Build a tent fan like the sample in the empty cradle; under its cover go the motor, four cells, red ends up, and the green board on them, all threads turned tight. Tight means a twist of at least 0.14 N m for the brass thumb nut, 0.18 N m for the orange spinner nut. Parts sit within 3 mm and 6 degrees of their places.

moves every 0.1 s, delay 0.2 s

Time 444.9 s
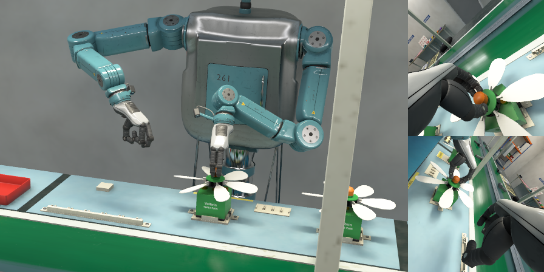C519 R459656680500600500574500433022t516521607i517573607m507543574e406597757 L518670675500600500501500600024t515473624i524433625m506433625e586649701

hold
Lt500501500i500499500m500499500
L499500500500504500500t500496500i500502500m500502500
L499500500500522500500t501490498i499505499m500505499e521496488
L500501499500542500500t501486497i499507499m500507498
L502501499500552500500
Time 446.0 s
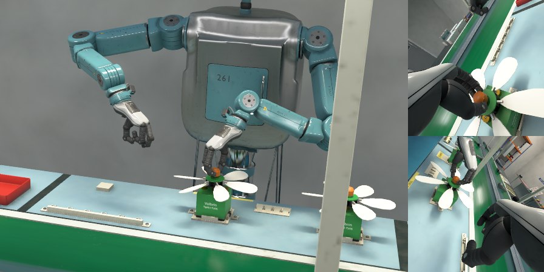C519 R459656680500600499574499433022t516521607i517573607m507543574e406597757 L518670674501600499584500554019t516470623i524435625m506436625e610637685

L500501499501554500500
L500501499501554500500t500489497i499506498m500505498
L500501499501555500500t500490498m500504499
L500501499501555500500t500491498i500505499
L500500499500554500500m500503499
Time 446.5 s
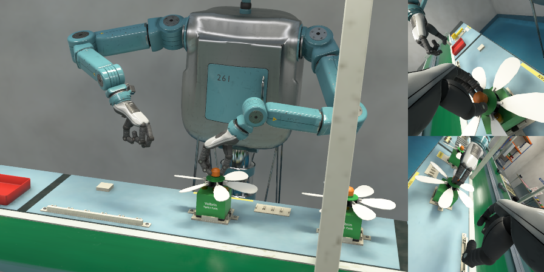C519 R459656680500600500574500433022t516521607i517573607m507543574e406597757 L518670674501600499592499461020t516470624i523435625m506436624e607623673

L500501500500554500500
L499501500500555500500t499493498i499505499m500503499
L499500500500551500500t499494498i499504499m500502499
L500500500500533500500
Lt499495499m500502500
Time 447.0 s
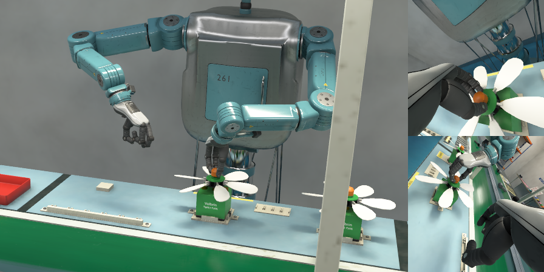C519 R459656680500600500574500433022t516521607i517573607m507543574e406597757 L518670674500600500519500402020t516471624i524435625m506436625e583617670

Lt500492498m500503499
Lt500490498i499505499m500504499
hold
Lt500495499i500503499m500502499
Lt500501500i501500500m500500501
L500501500500488500500t500502500i500499500m500499500
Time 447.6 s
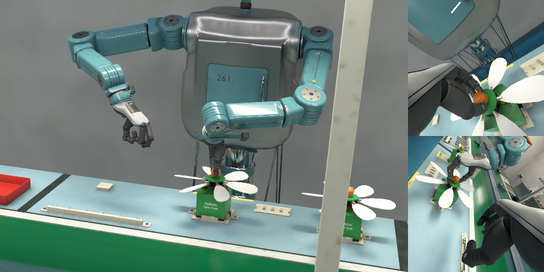C519 R459656680500600500574500433022t516521607i517573607m507543574e406597757 L518670674500600500500500400020t515470624i524435625m506435625e580616670

L500501500500467500500t500502500i500498500m500498500
L501501500500452500500
L501500500500447500500t500501500
L500500501500446500500e549510509
L500500501500445501500
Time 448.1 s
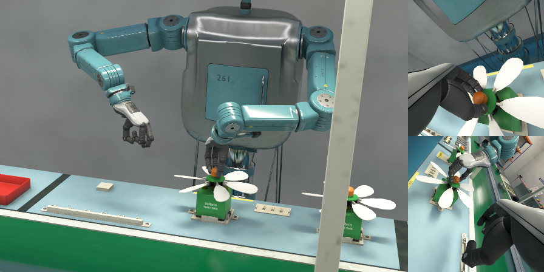C519 R459656680500600500574499433022t516521607i517573607m507543574e406597757 L518670674500600499555499417025t515473624i524433625m506433625e596621671

L501500501500446501500m500499500
L500499501500446501500
L500499501501446501500
L499500500501445501500e504527523
L499500500500445500500t500501500
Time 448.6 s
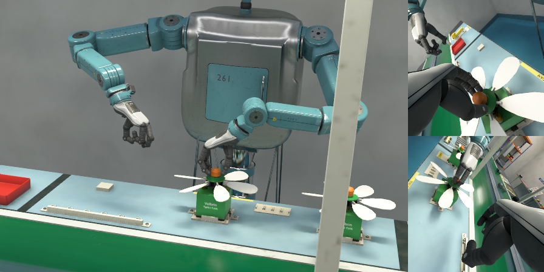C519 R459656680500600500574499433022t516521607i517573607m507543574e406597757 L518670675501600500600499499026t515474624i524432625m506432625e613627677

L499500500499445500500i500499500
L500500499499445500500
L500500499500445500500
L499500500500445499500
L499501500500445499500e447516522
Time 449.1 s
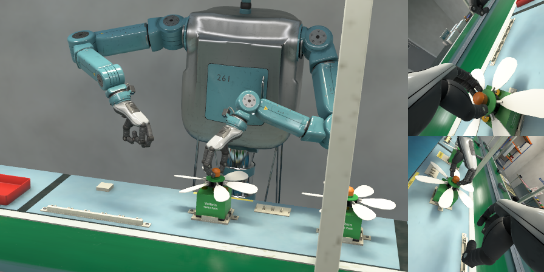C519 R459656680500600500574500433022t516521607i517573607m507543574e406597757 L518670674499600500556500583028t515474624i524432625m506432625e602643691

L500501501500457499500
L500501501499478499500
hold
L500500500500500499500
hold
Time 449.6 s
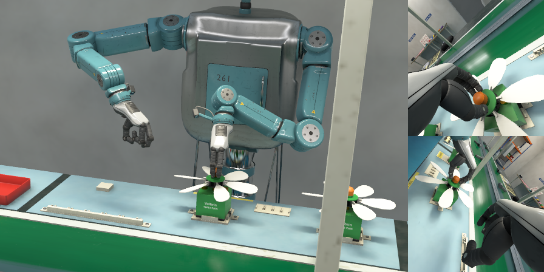C519 R459656680500600500574500433022t516521607i517573607m507543574e406597757 L518670675499600500500500600028t515474624i524431625m506432625e587648699

Lt501498500i500503500m500503500
Li500501500m500501500
L500500500501504499500t501493499i499503499m500503499
L500500499501522499500t501500500i500501500m500501500
L500500499500542500500t500495499i500503499m500503499e540490481
L501500500500552500500t500490497i499506499m500505498
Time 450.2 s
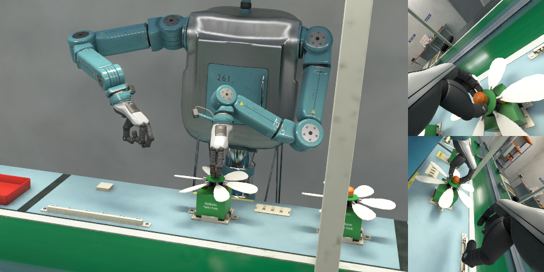C519 R459656680500600500574499433022t516521607i517573607m507543574e406597757 L517670675501600501506499600023t515471624i524433625m506434625e589647697

L501500500500555500500t500486496i499507498m500507497
L501500500500555500500
L501500500501555501500m500507498e535468475
L501500500501555501500
L501500499501554501500
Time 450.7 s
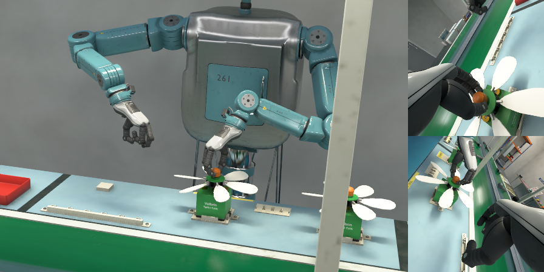C519 R459656680500600499574499433022t516521607i517573607m507543574e406597757 L518670675502600499584499554019t516470623i524436624m506435624e610636684

L500500499501554500500
L500500498501554500500
L500500499501555500500
L500500499501555500500
L499500499501555500500
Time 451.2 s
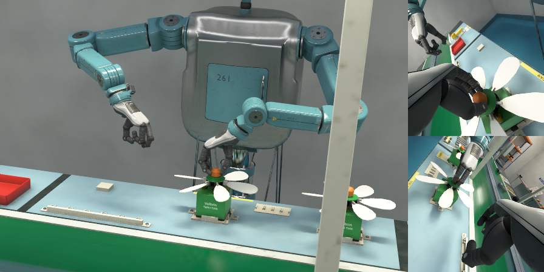C519 R459656680500600500574500433022t516521607i517573607m507543574e406597757 L518670674501600499592499461019t516470624i524436624m507435625e607622672

L499500500500555500500
L499500500500555501500
L499500500500551500500t498488497
L499499500500532500500
hold
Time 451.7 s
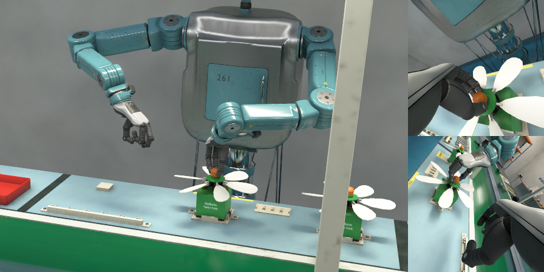C519 R459656680500600500574500433022t516521607i517573607m507543574e406597757 L518670674499600500519500402019t516470624i524436624m507435625e583616669

L501500500499502500500t498491497i500503499m500505498
Lt498494499i500502500m500504499
Lt498495499i500501500
Lt499495499m500503499
Lt500498499m500502499
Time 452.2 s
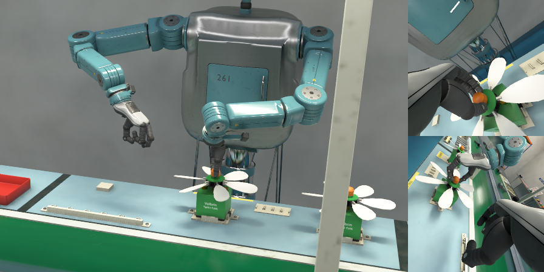C519 R459656680500600500574500433022t516521607i517573607m507543574e406597757 L518670674499600500499500400020t515471624i524436625m507435625e580615670

L500500500500499500500t500500499i500500499m500500499
L500500500500484500500t500501500i500499500m500499500
L500500500500463500500t500501500i500498500m500498500
L501500500500450500500
L501500499500446500500e550510506
L500500500500446500500
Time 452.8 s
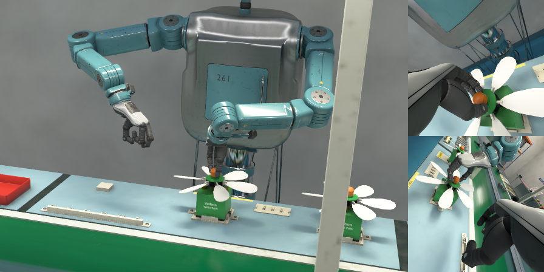C519 R459656680500600500574499433022t516521607i517573607m507543574e406597757 L518670674500600499542499409025t515473624i524434625m507432625e592619670

L500500501500446501500
L501500501501446501500
L501500501501446501500
L500500501500446500500
L499500500500445500500
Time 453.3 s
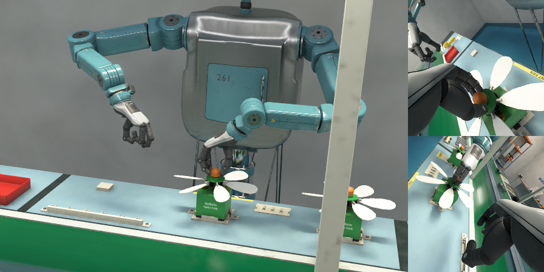C519 R459656680500600500574499433022t516521607i517573607m507543574e406597757 L518670674501600499599499484025t515473624i524433625m507432625e612624675

L499500499500445501500i500501500
L499500499500445501500
L499500499499445500500
L499500500499445499500
L500500500500445499500
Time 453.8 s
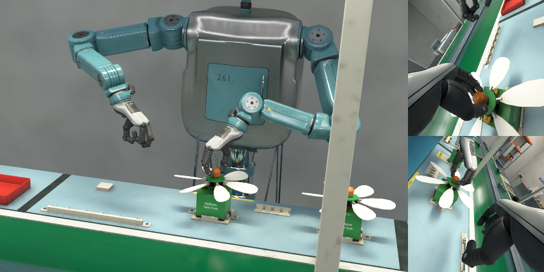C519 R459656680500600500574500433022t516521607i517573607m507543574e406597757 L518670674500600500569500573024t515473624i524434625m507432625e606639686

L500501500500446499500
L500501501500461499500e461509514
L500500501500482499500
hold
L500501500500499499500
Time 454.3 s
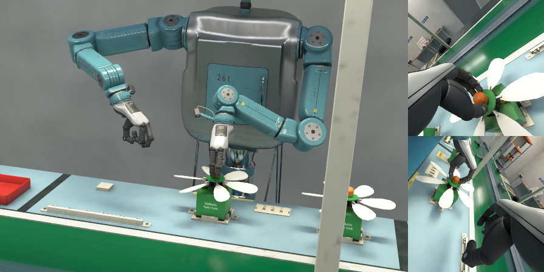C519 R459656680500600500574500433022t516521607i517573607m507543574e406597757 L517670675500600500501500600025t515473624i524434625m507432625e587646696

hold
hold
L500500500500501500500t500498500m500503500
L500500500500505500500t500496499i499501500m500502499
L500500500500522500500t501490498i499504500m499505499
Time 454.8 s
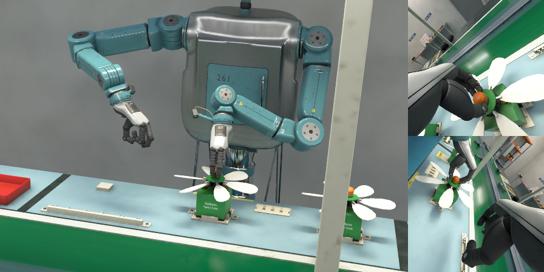C519 R459656680500600500574500433022t516521607i517573607m507543574e406597757 L517670675500600500501500600024t515473624i524434625m507433625e587646696

L500500499500542500500t501486496i499506499m499506498
L501500499500552500500e549481477
L502500500500555500500t500487497i499507498m500507498
L501500500500555500500
L501500500500555500500
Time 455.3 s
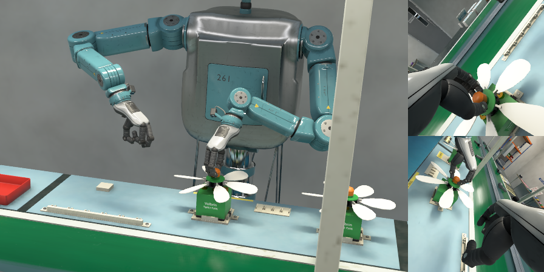C519 R459656680500600500574499433022t516521607i517573607m507543574e406597757 L518670674501600500565500576019t516469623i524435625m506435625e604640687

L501500499501555500500t499489497i499506499m500506498
L501500499501554500500t499491498i499504499m500504499
L500500498501554501500t499493498i500503499m500503499
L500500498501554501500t498495498m500502499
L500500498501555500500t498497499i500502499
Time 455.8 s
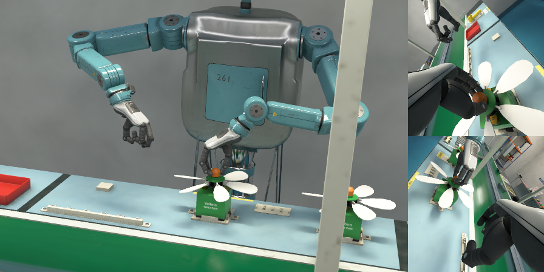C519 R459656680500600500574500433022t516521607i517573607m507543574e406597757 L518670674501600499599499489020t516470624i523435625m506435625e613624675

L499500499501555500500
L499500500501555500500t499493498i499503499m500504499
L499500500500555500500t499488497i499505499m500506498
L499500500500555500500t500487496i499506499
L499500500501551500500
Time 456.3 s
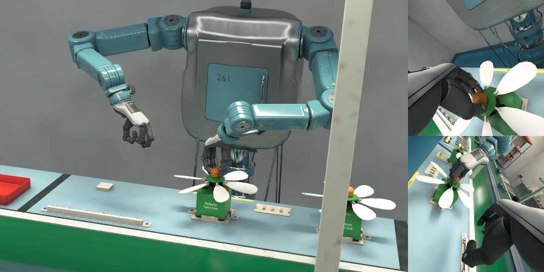C519 R459656680500600500574500433022t516521607i517573607m507543574e406597757 L518670674500600499546499411020t515470624i523436625m506435625e594617669

L499500500501533500500m500506498
Lt499489497
Lt499490498
L500500500499500499500t499491498i500505499m500505499
L500500500t499492498i500504499
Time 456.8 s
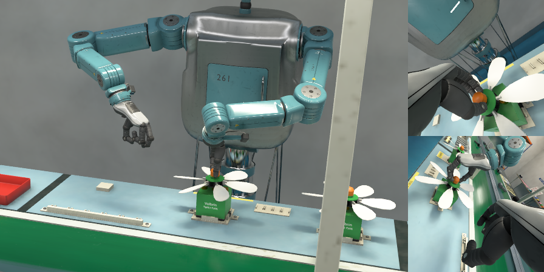C519 R459656680500600500574500433022t516521607i517573607m507543574e406597757 L518670674499600501499501400019t515470624i523436625m506435625e580614669

Lt499493498i500503499m500503499
Lt499497499i499501499m500502499
Lt500499500i499500500m500500499
L500500500500488500500t500501500i500499500m500499500
L500500500500467500500t500501500i500499500m500498500e532507499
L501500500500452500500t500502500i500498500m500498500
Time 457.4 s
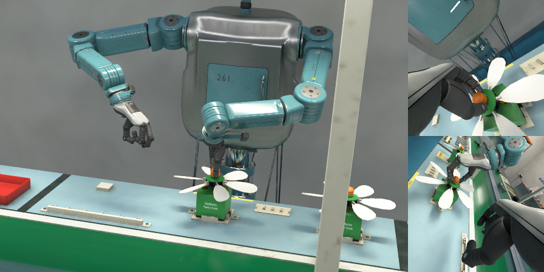C519 R459656680500600500574500433022t516521607i517573607m507543574e406597757 L517670674500600500501500400022t515471624i524435625m506434625e582615669

L501500500500447501500
L500500500500446501500
L500500500500445501500t500501500i500499500m500501500
L501500501501446500500
L501500501501447501500
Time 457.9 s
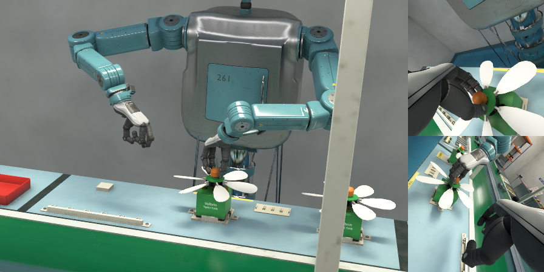C519 R459656680500600500574499433022t516521607i517573607m507543574e406597757 L518670674500600499577499436026t515473624i524433625m506431625e606620671

L500500501500448501500
L499500501500447500500
L499500500500446500500
L499500499500445501500
L499500499500445500500
